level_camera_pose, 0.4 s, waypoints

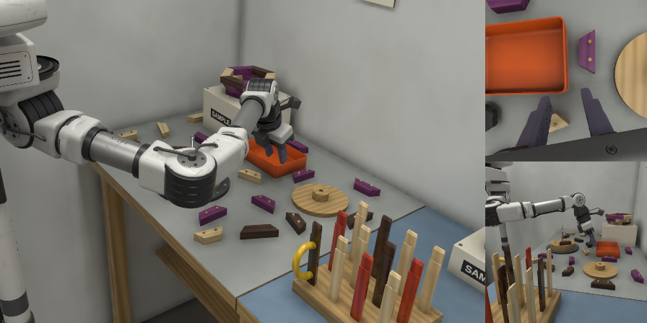R 119 645 1252, 24 91 35, 74 6 -67, 37. Base. Camera 1587, 2 47 88, 100 -5 0
R530661563524591535574506433037 B500500500

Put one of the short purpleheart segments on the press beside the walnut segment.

R548668568528591532564507423037
